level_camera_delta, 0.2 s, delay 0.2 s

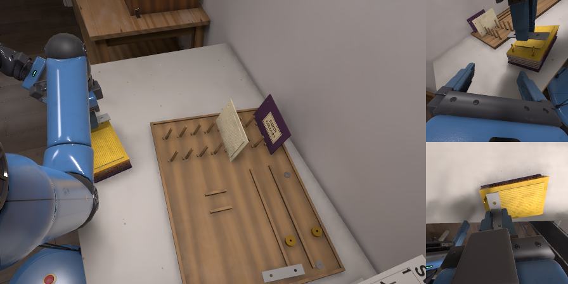R -254 661 515, 0 100 0, 53 0 -85, 23. L -324 677 624, 91 37 -18, -36 49 -79, 94. Base. Camera 758, 9 81 58, 99 -11 0

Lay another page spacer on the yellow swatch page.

R498500503500500500477 L500500500 B500500500
